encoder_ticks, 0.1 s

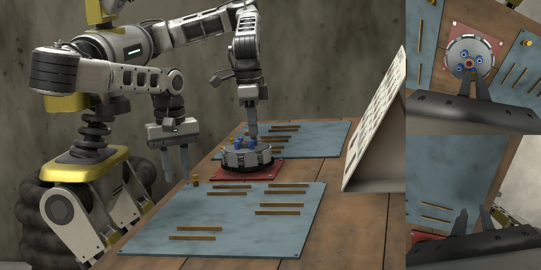R joints 106 70 -119 140 -98 76 -51, 284 -241 62, 0 0 -100, -86 -51 0, 28. L joints 102 18 -106 101 -81 76 89, 399 23 98, 0 0 -100, -15 99 0, 12. Torso joints 390. Base. Camera 801 -1585 471, -31 93 -22, 95 29 -10
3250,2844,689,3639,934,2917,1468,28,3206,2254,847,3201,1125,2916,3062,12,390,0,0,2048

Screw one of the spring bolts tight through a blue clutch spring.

3251,2844,690,3640,934,2917,1467,28,3189,2258,865,3201,1112,2933,2741,7,390,0,0,2048
